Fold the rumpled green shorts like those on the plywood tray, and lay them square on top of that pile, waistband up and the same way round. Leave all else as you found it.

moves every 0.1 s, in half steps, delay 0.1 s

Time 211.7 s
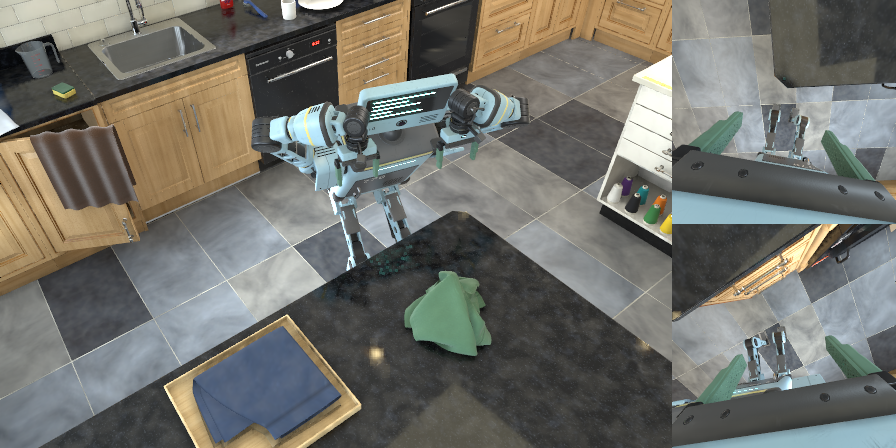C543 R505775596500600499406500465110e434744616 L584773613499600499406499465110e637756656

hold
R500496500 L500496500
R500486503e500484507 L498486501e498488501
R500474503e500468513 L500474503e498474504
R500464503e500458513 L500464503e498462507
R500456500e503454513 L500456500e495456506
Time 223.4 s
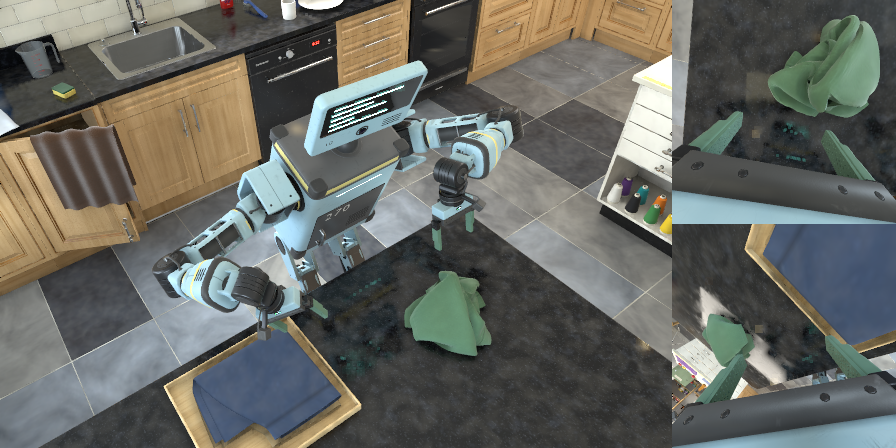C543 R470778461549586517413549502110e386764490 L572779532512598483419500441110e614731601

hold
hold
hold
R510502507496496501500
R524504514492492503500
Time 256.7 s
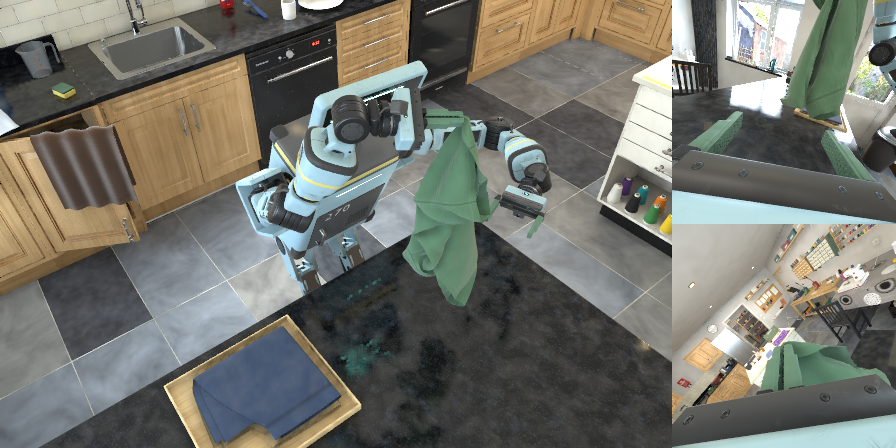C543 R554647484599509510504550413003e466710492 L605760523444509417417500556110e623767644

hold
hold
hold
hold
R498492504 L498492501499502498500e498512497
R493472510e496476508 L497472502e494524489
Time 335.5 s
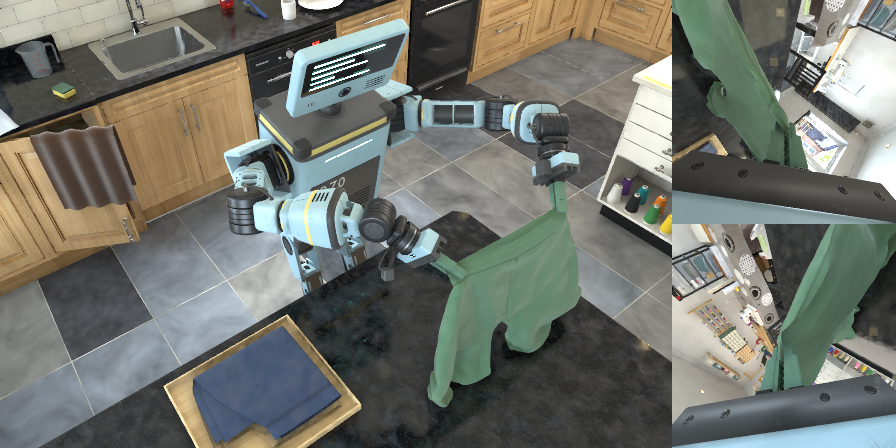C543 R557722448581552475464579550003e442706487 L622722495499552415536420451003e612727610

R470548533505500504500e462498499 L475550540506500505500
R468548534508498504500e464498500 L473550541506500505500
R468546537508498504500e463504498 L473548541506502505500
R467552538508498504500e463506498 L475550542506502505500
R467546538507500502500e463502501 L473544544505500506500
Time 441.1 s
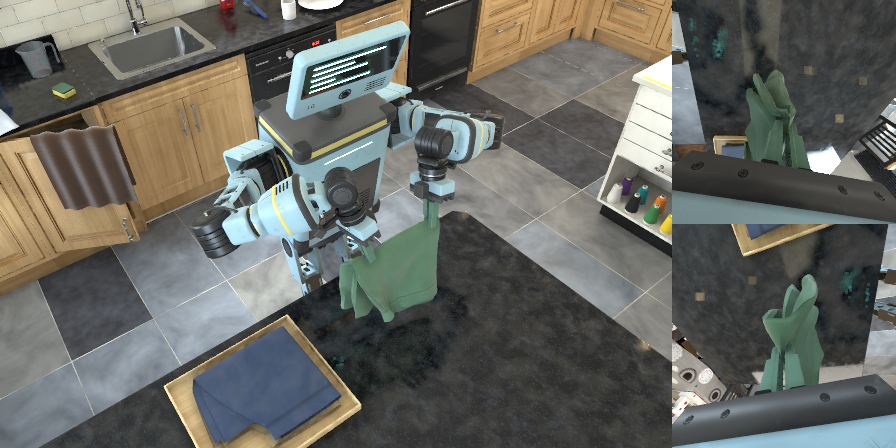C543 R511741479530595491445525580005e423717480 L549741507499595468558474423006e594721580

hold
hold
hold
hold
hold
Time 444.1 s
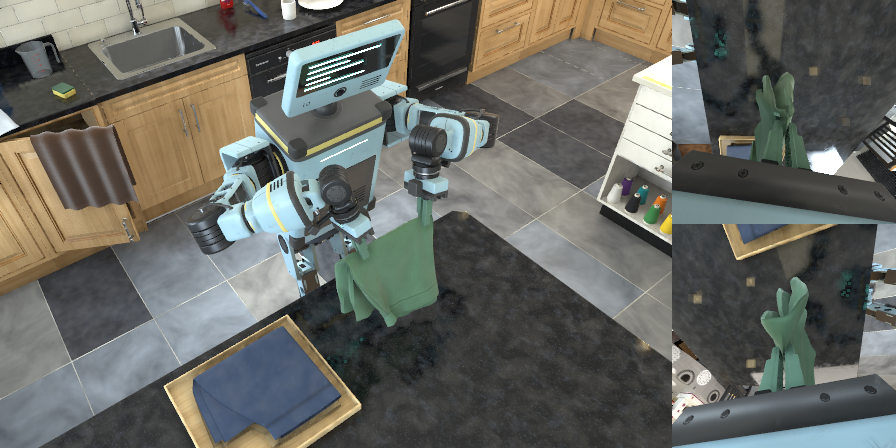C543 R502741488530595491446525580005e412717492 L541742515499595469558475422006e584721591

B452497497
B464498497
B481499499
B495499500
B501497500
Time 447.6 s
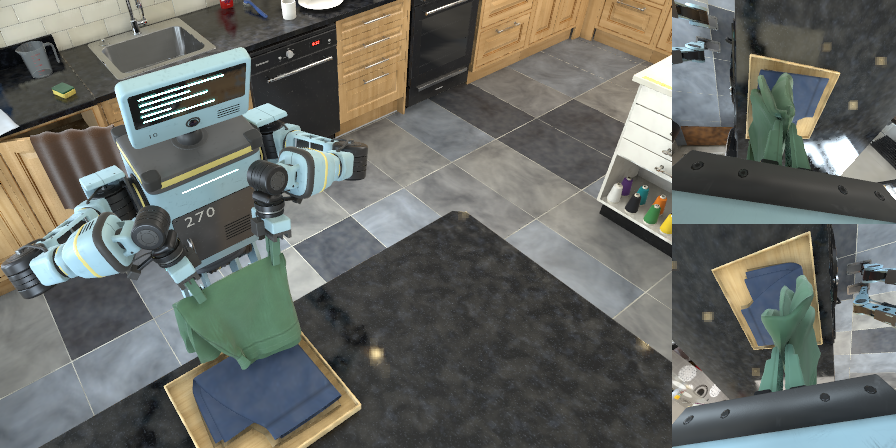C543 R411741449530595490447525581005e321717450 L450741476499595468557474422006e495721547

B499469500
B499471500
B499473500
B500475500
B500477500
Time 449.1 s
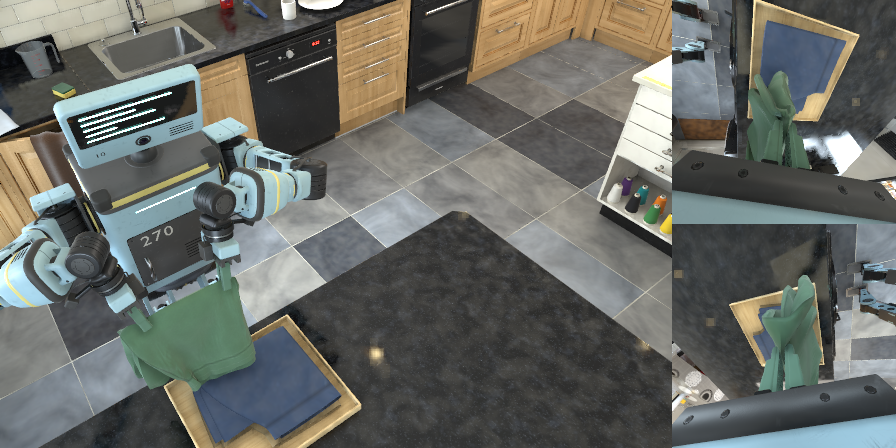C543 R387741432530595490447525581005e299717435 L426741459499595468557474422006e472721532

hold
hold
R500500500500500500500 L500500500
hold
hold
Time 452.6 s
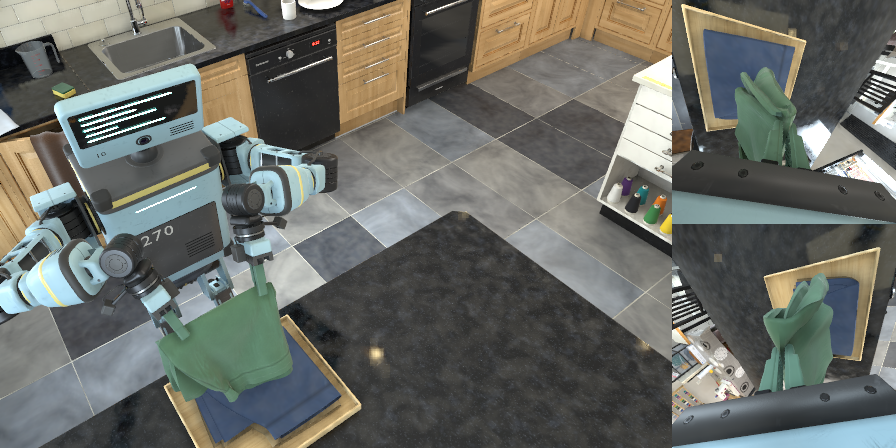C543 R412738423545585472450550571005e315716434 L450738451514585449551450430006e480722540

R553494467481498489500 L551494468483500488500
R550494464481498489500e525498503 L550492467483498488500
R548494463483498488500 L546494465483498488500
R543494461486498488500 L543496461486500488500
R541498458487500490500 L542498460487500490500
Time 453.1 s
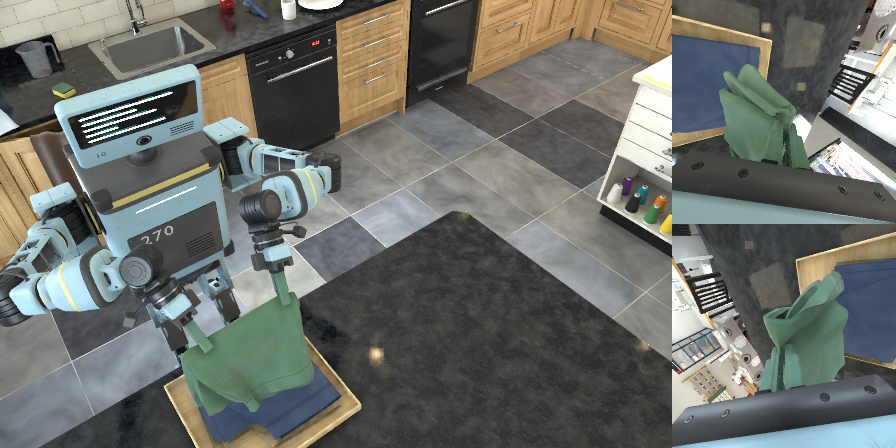C543 R426736413553574460455565561005e323716435 L464736442523574437545435439006e482724542

R543498454488500491500 L541498455488500491500
R543500451490500493500 L542498450490500493500
R542500447490500493500 L542498447490500493500
R542500443490500493500 L542500443490500493500
R542502443492500493500 L540500441490500493500
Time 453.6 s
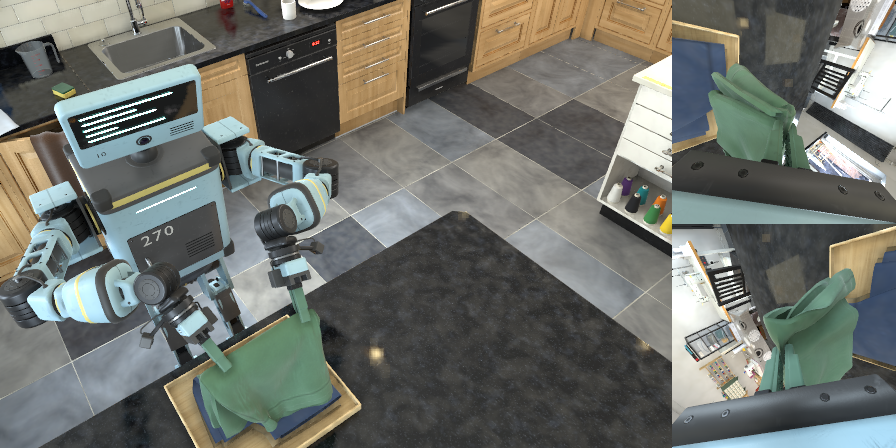C543 R439736399559565453460575553005e334720436 L477736428528566430540426446006e478727536

R542502443492500493500 L539502442490500493500
R538504445491500492500 L538502445491500495500
R535502450490500493500 L535504448491500495500
R530504454490500493500 L529504452490500493500
R528506461492500493500 L525506458491500492500
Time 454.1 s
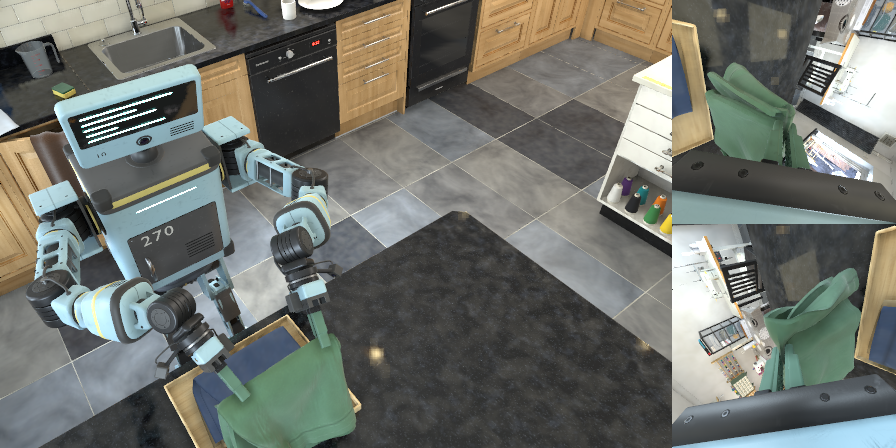C543 R449737384563558448464581547005e346724440 L487737413532558425535420452006e470728527

R523512467494500495500 L522512466494500495500
R519520475495500496500 L519520473495500496500
R515536481 L515534481
R512546486 L511544484497500500500
R507544490499502498500 L507542490
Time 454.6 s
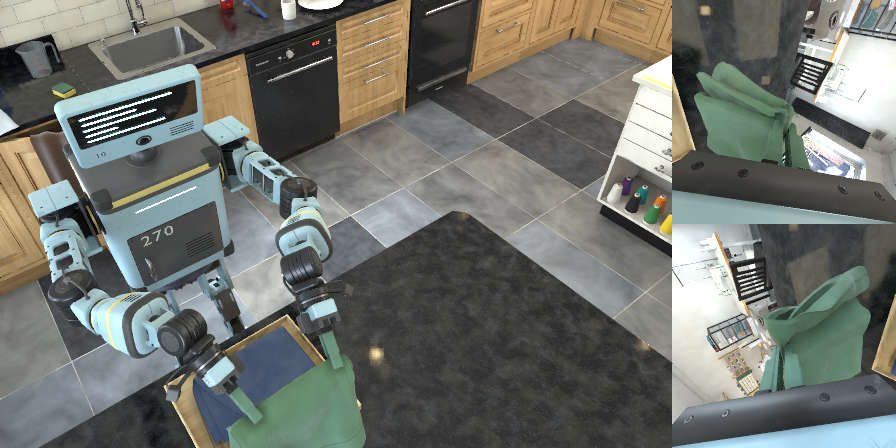C543 R454742377564554446467583544005e352728442 L492742405534554423532417455006e465731523

R505534494 L504534495
R502516499 L500516497
hold
hold
hold
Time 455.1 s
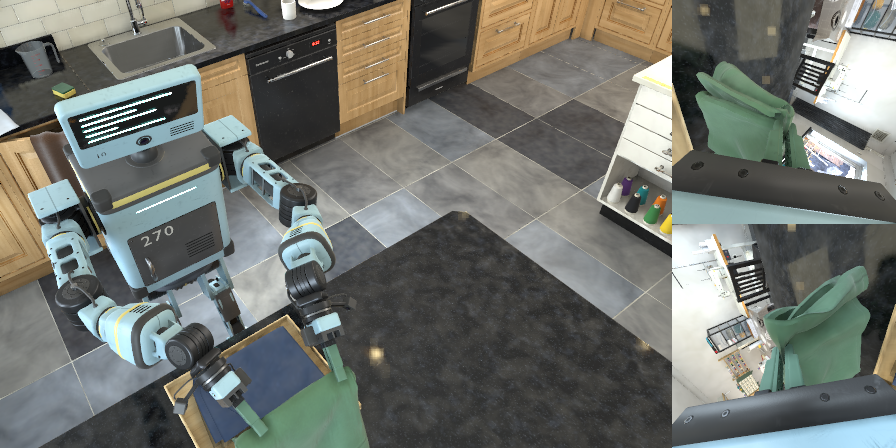C543 R455750375564554445468584544005e353731442 L494750404534554423533416456006e465735522

hold
hold
hold
hold
hold
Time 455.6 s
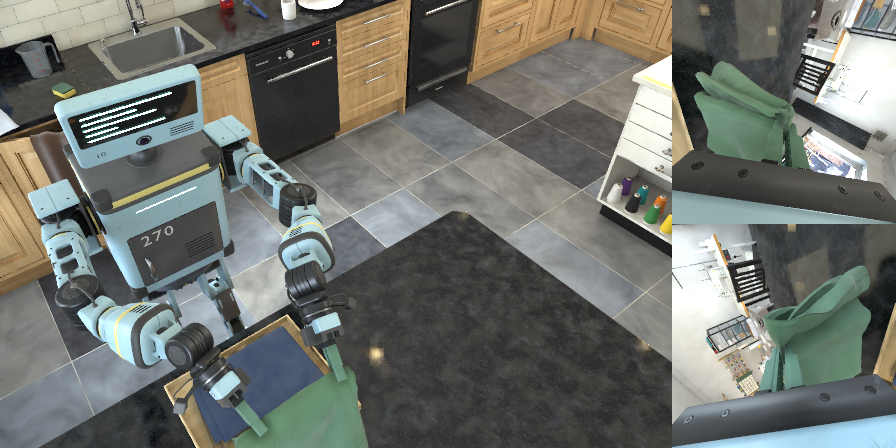C543 R455750375564554445468584544005e353731442 L494750404533554423533416456006e465735522

hold
hold
hold
hold
hold
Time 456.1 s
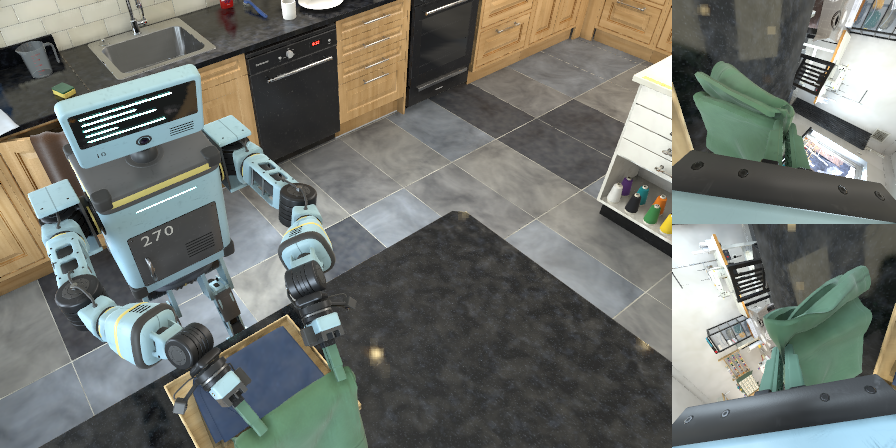C543 R455750375564554445468584544005e353731442 L494750404533554423533416456006e465735522

R498508501 L498508504
R498516504 L496516505
R493522508 L493524508
R490522513 L490522513
R482522519 L484520522
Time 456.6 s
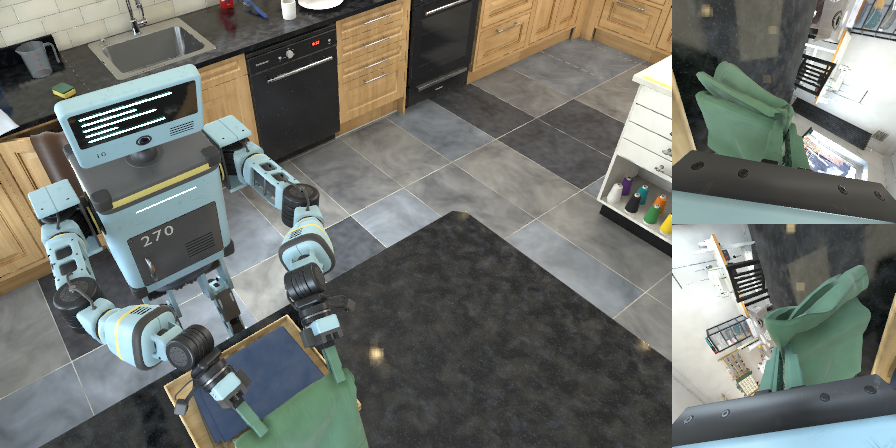C543 R454753377564554445468584544005e350733440 L493754405534554423533416456006e468737524

R479518529 L479516529
R478516530 L478516530
R478518527 L479520529
R481524525 L481526527
R483526523501500502500 L481528525501500502500
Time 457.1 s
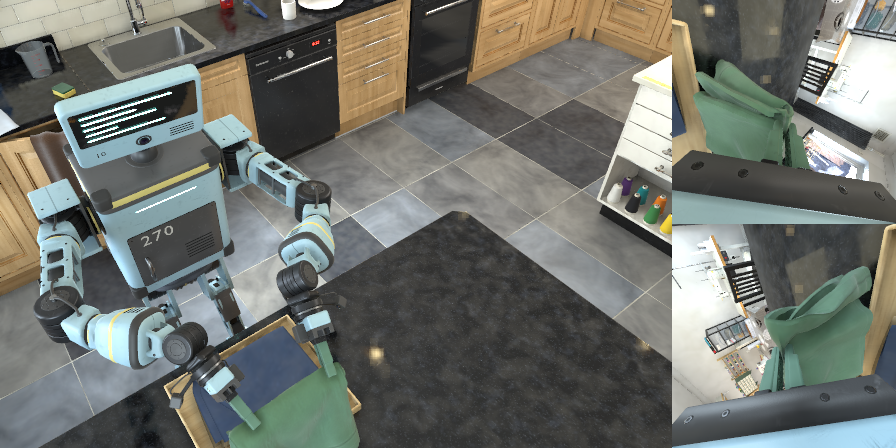C543 R449759384564554445468584544005e340735436 L487759412534554423533416456006e476741532

R481526525 L483526523
R480524526501500502500 L481522525501500502500
R480522526 L481520527
R481516527e475498494 L479518529501500502500
R476514528501500502500 L478516530
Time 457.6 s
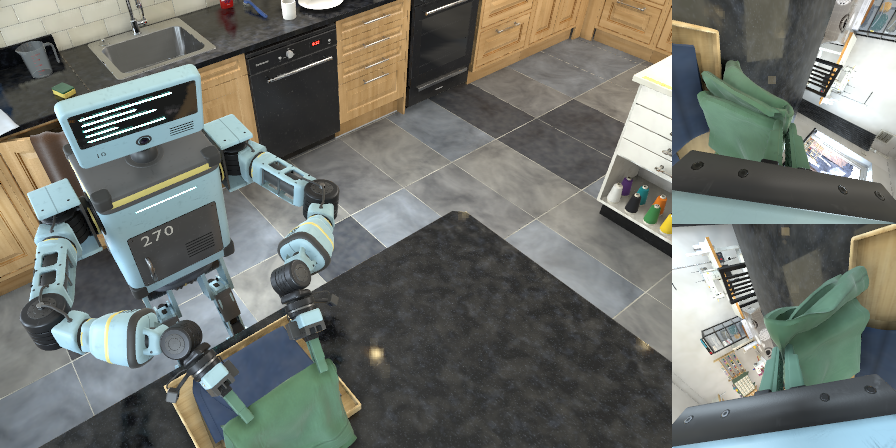C543 R444766391564555446467583545005e333737433 L482765419533555423534417455006e480745537

R478512530 L478514530
R478516530503500500500 L478514530503500500500
R478514530503500500500 L478512530
R476508528 L478510530501500502500
R480508526501500502500 L479510529501500502500
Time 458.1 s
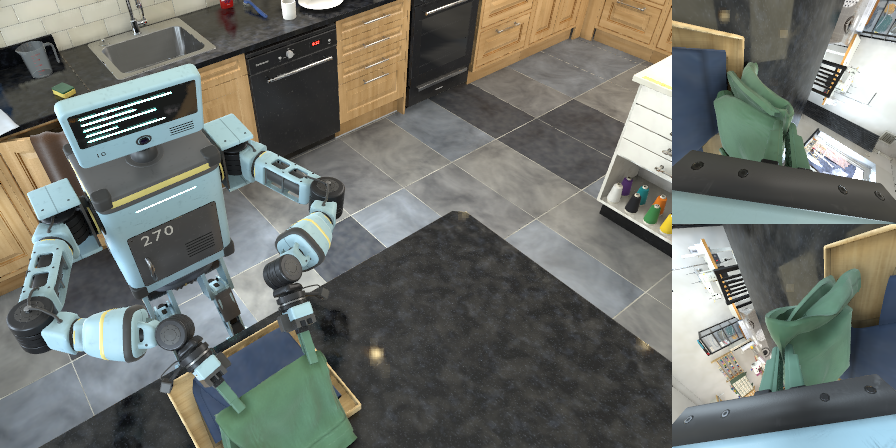C543 R438769398563556447466582546005e327738432 L477769426533556424534418454006e483746541

R484506522 L486506524
R489504516 L489504516
R493502508 L495502506501500502500
L498500501
L500498500
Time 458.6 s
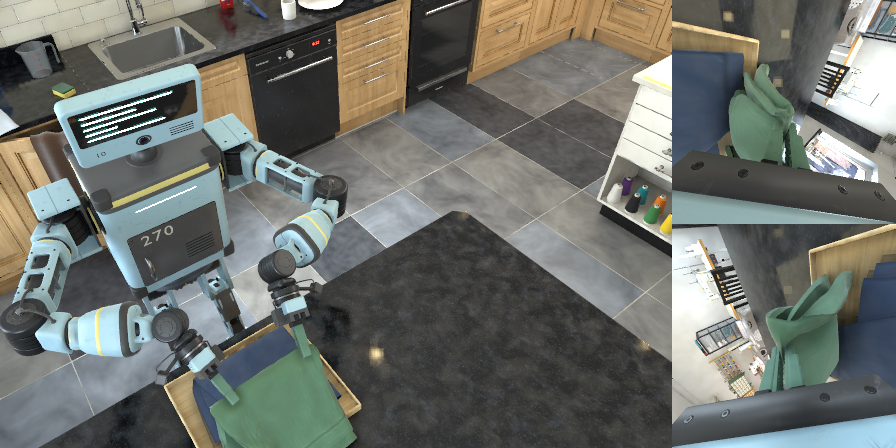C543 R435771403563557447465581547005e323738431 L473771431532558425535419453006e485747544

hold
hold
hold
hold
hold
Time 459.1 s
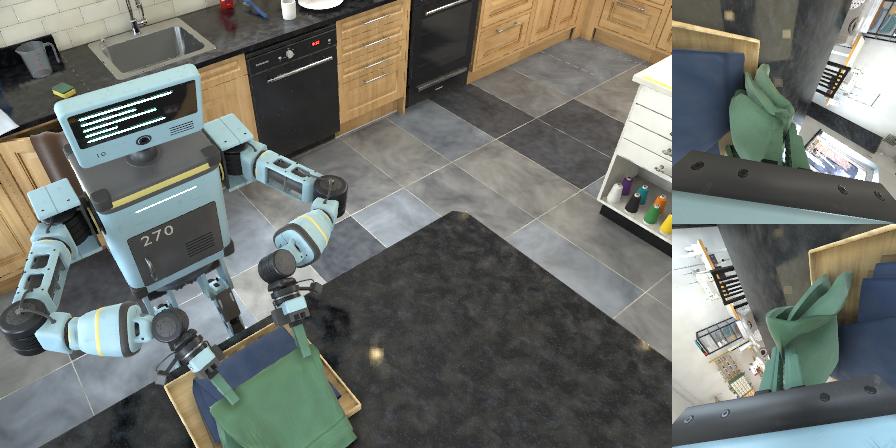C543 R435771403563557448465581547005e324738431 L473771431532558425535419453006e485747544

hold
hold
hold
hold
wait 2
R495502506 L495502506
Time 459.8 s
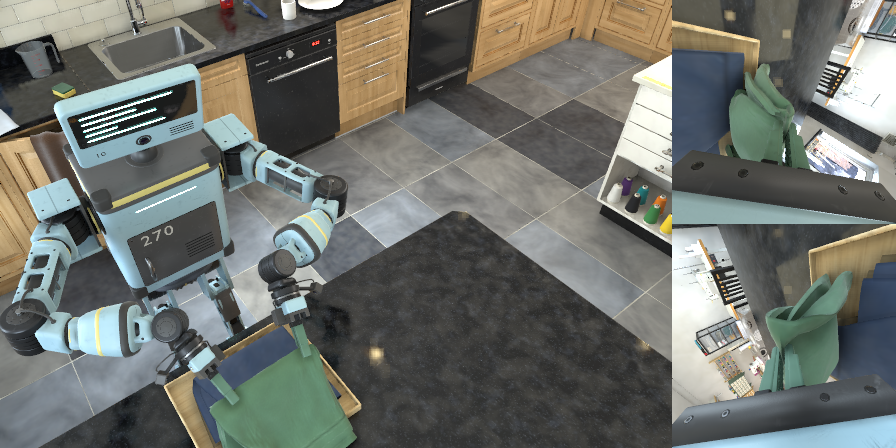C543 R435771403563557448465581547005e324738431 L473771431532558425535419453006e485747544

R490504513501500502500 L490504513
R485508519 L486508521
R481510522 L481512525
R478516527 L479516529503500500500
R478518530501500502500 L479516529
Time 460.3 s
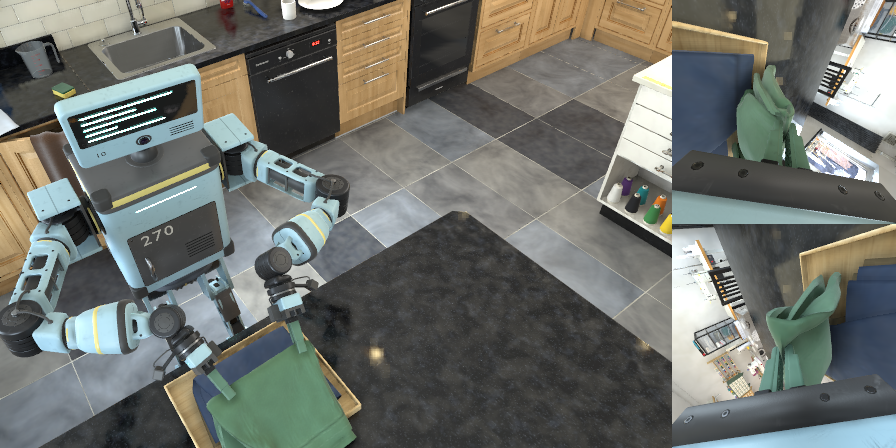C543 R431773408563558448465581547005e320740431 L469773437532558425535420452006e486749547

R478518530 L479518529e508502514
R479518529501500502500 L478520530501500502500
R478520527 L479518529
R480522526 L481520527501500502500
R480524526501500502500e487506500 L481524527
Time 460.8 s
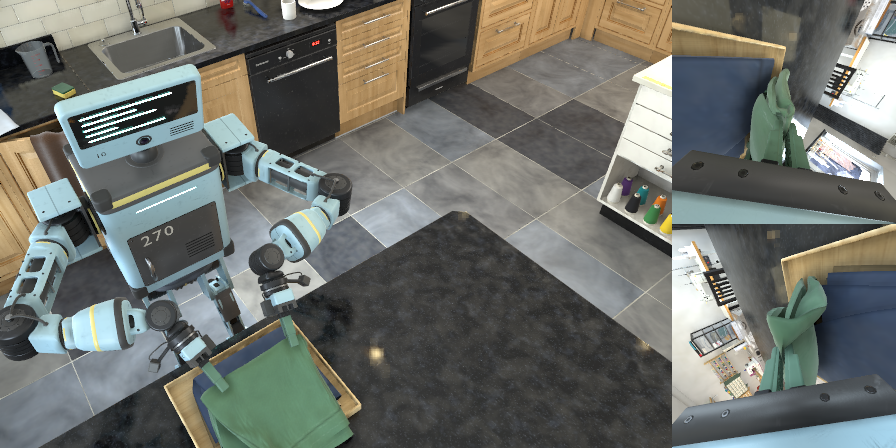C543 R425779416562559449464580548005e316743431 L463779444531560426536421451006e488751551

R481524527e490504500 L481524527501500502500
R480522526503500500500 L481524527
R480526526 L481524527503500500500
R481524525 L480526526
R481524525 L481526525
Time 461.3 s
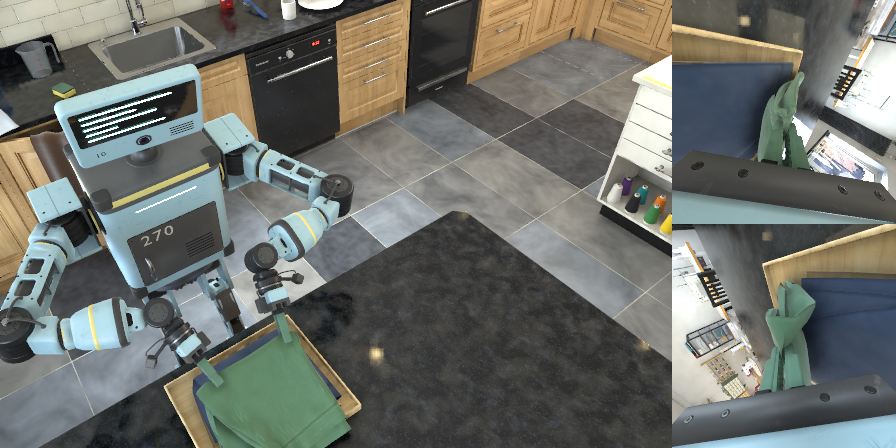C543 R420786423562561450463578550005e312745431 L458786451531561427537422450006e489755553

R483524523501502502500 L483524523501500502500
R484524522 L484522522
R488518517 L488518517
R489514511 L490512513
L495506506
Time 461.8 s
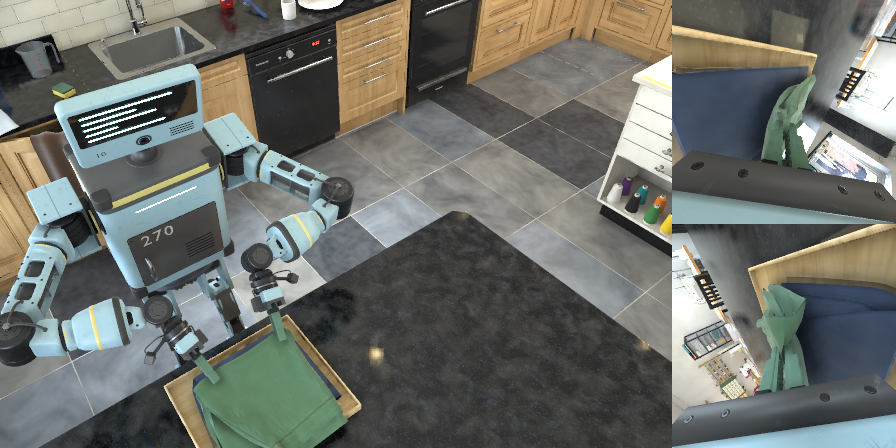C543 R416791428561561450463578551005e311749431 L454791456530562427537422450006e489758555

L500502503
L501500502
hold
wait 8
R496504505 L498504504
R495510509501500502500 L495510509
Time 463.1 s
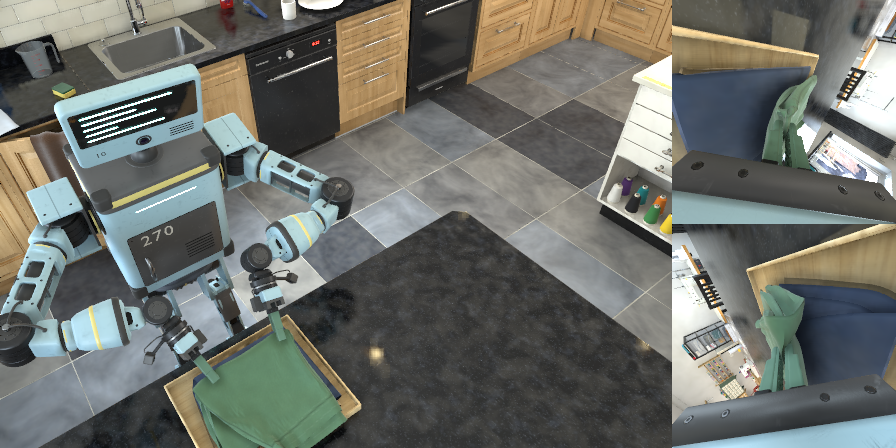C543 R416792428561561450463578551005e311749431 L454792457530562427537422450006e489758555

R493516513 L491514515501500502500
R489518516 L491516517
R487520520 L489520519
R486522521 L486522521
R486520521501500502500 L484520522501500502500
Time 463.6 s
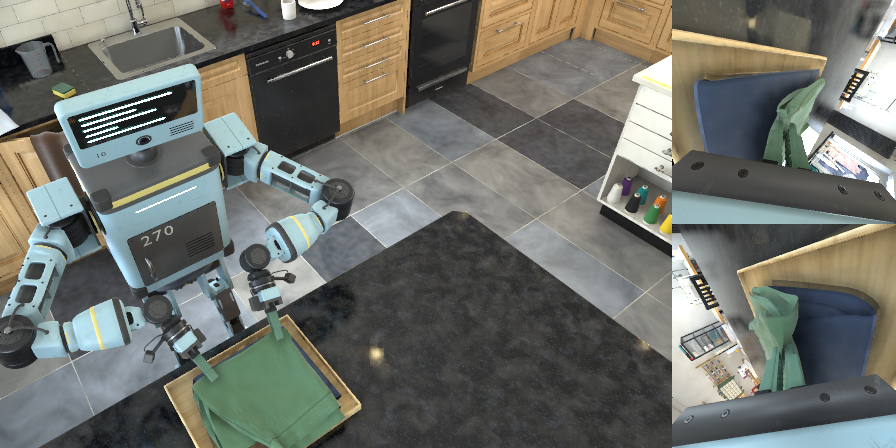C543 R413796432561562450462577551005e310751431 L452796461530562428538423449006e489761557

R486520521e496504501 L487520523
R486518521501500502500 L486520524503500500500
R486518524 L486518524
R483518523503500500500 L484518525504500502500
R483516523504500502500 L484516525
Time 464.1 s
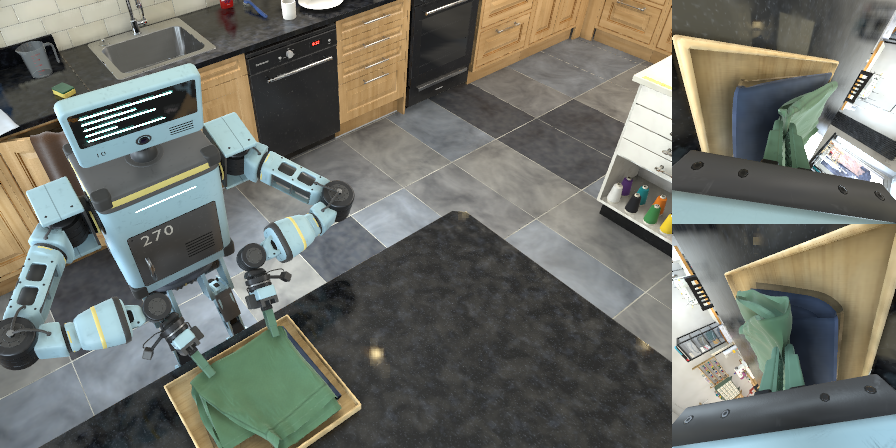C543 R409802439560564452461576552005e309755432 L447802467529564429538424447006e488765559

R484514522 L486514524
R486514521501500502500 L487514523501498502500e501504502
R488512517501500502500 L489510519502498503500
R490508513 L490506513
R493502508 L495502506
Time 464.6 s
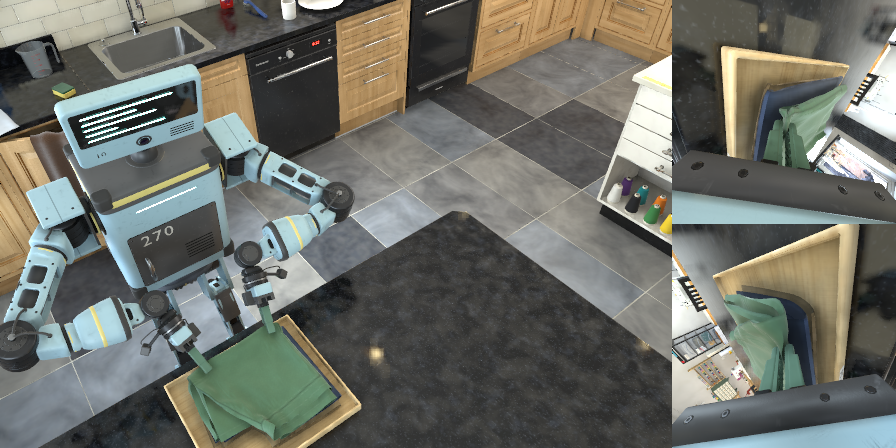C543 R406805444559565453460575553005e308757432 L444805472529565430540425447006e488766560

hold
R500500500
hold
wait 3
R500500500501500502523 L500500500500500500522
hold
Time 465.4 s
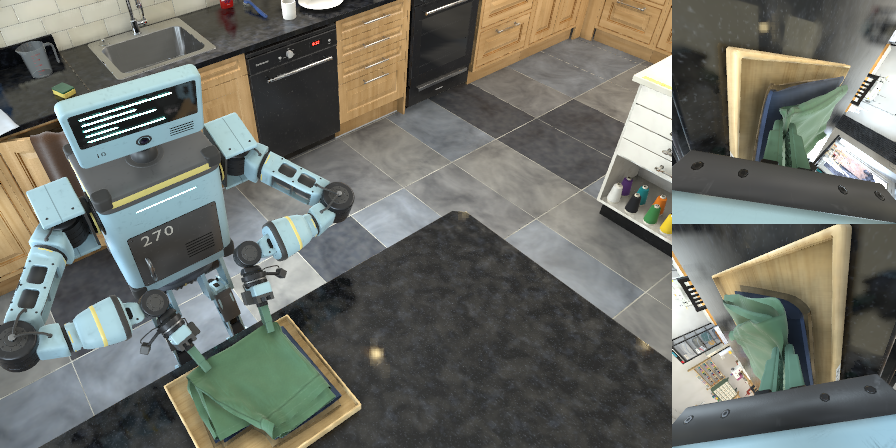C543 R406806444559565453460575553005e308757432 L444805473529565430540425447008e488767560

hold
hold
hold
R498498501 L500498500
R498496501 L500496503503500500500
R497494502503500500500 L498492504504502502500
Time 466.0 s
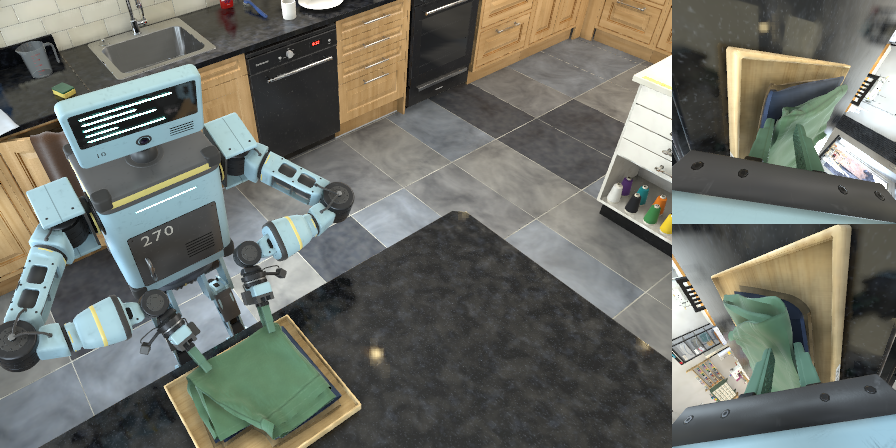C543 R405805444559566453460574554028e308757432 L444805473529566430540426447028e488766560

R496492505504500502500 L495490504502502503500
R495490506504500505500 L495492506502500503500
R495492509504500505500 L495492509504500502500
R495492509504500502500 L495492509504500502500
R493492510504500502500 L492492509505500504500
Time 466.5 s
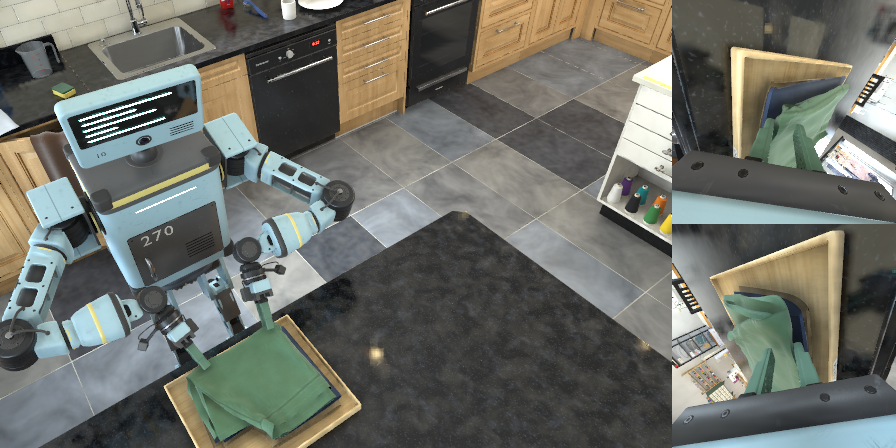C543 R404803446557569455458571556028e308755432 L443803475526569432541428444028e489765560

R490492510504500502500 L490494510
R491494512502500503500 L491494512504500502500
R491496512504500505500e502488499 L490496513505500504500
R491496512e502488499 L491496512
R491498512504500502500 L493498510502500503500
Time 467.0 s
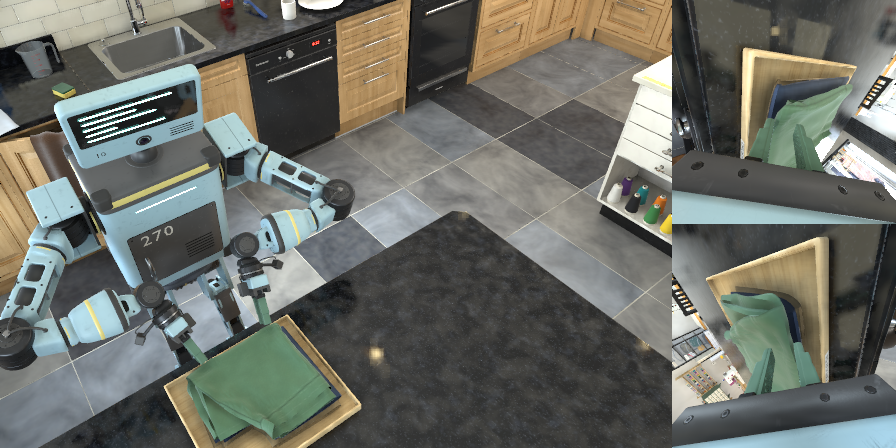C543 R402802449555572457456568558028e307754431 L440802477525572435543432441028e489764560

R493502510 L493502510
hold
hold
hold
R497486500502500503540 L500486500504500502540
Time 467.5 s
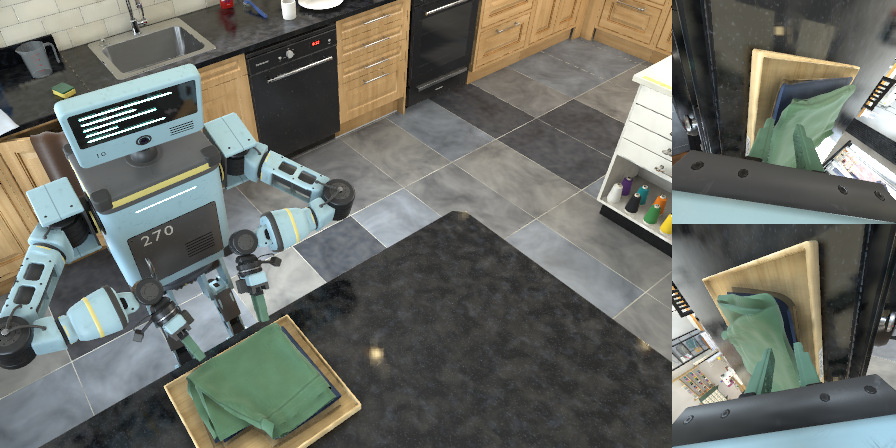C543 R401801451555573459456567560028e307753431 L439801479524573436544433440028e489764560

R494470499505502504540 L501470502505500504540
R495452496508502507540 L502452503506502505540
R494440495510502507540 L506442505510502507540
R492430493512502509540 L508430504513502507540
R491428492513502510533 L508428504515502509536
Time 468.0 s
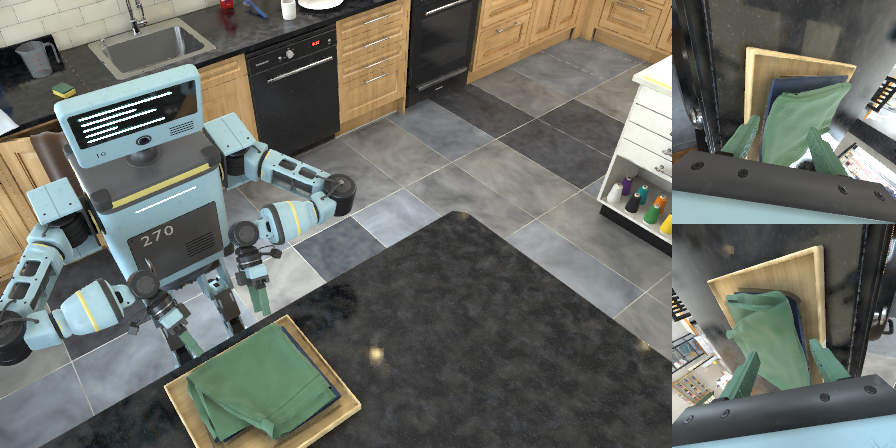C543 R399790450551578463454561564084e306744431 L440790480519578441547439436081e491755559

R493426490514500512500e496444501 L510426503513500510500
R494426489513500510500e494446502 L513426500513500510500
R497426487513500510500 L516424498515500509500
R496428485513500510500 L518426497515500509500
R496430485513500510500 L518430494512500509500
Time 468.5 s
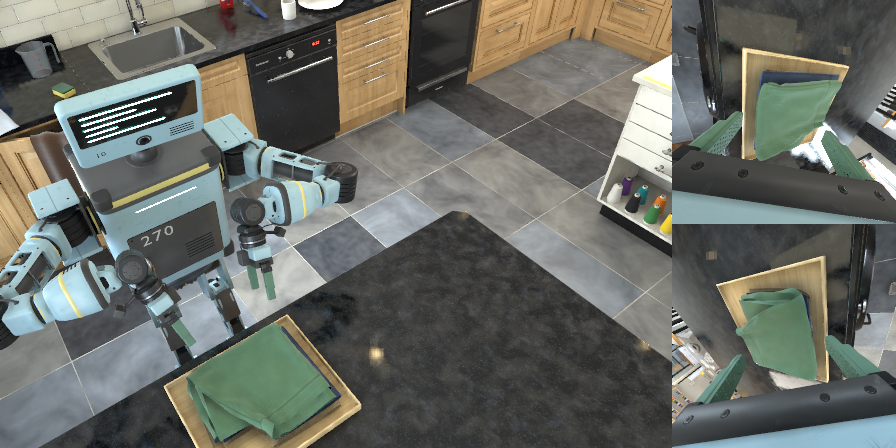C543 R398770447543586473449548571110e305731431 L443770480511587451551453428110e492742558

R499436486512500509500 L518438494510500507500
R500450487509500505500 L514450495509500505500
R499464488506500505500 L510464497506500505500
R498482494 L506482498
hold
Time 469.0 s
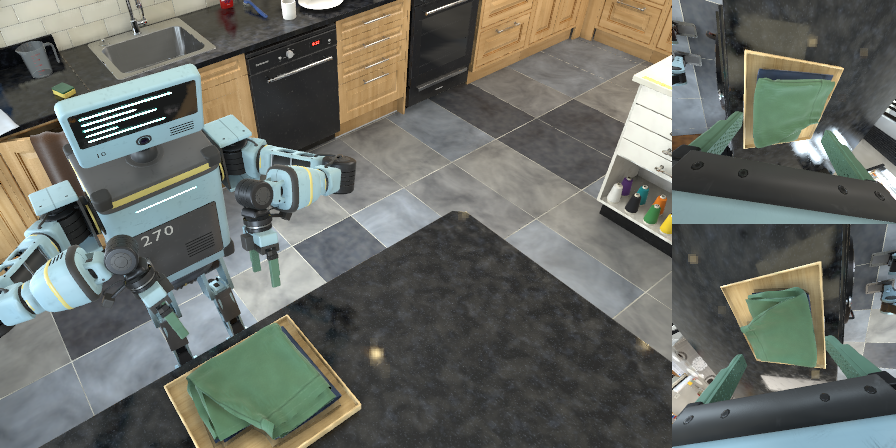C543 R397756444537591481446538575110e306725432 L447756479506591459554462425110e491736556

R502500499 L500500500
hold
R500500500
hold
hold
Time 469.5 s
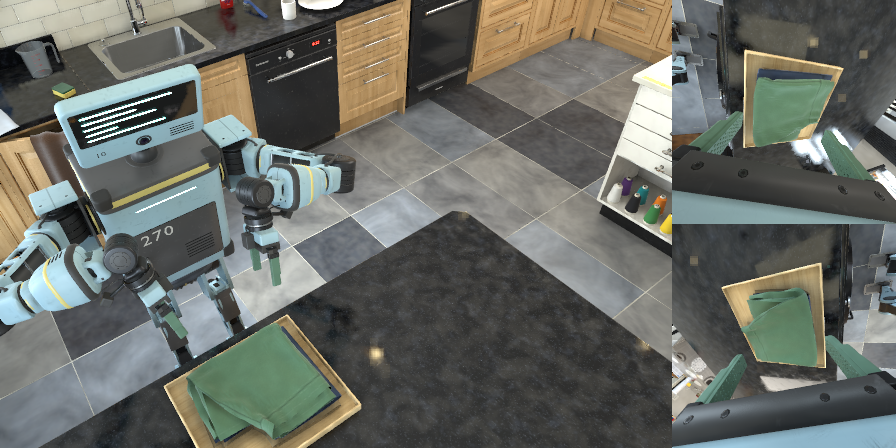C543 R397756444537591481446538575110e306725432 L447756479506591459554462425110e491736556

hold
hold
hold
hold
hold
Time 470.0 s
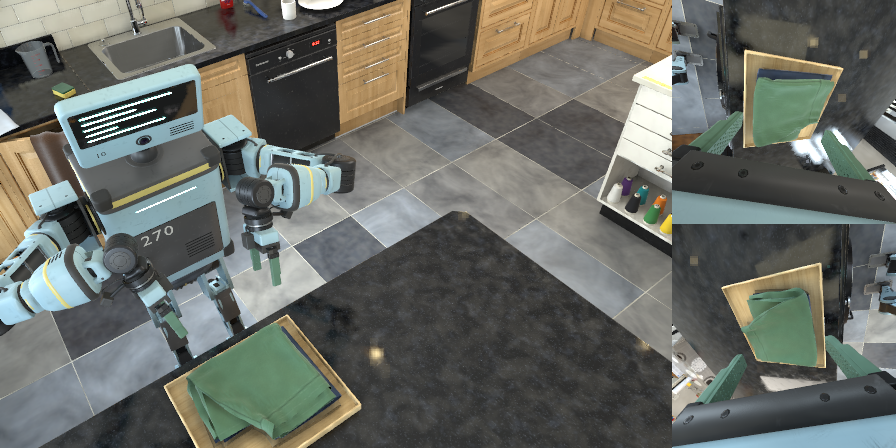C543 R397756444537591481446538575110e306725432 L447756479506591459554462425110e491736556

done
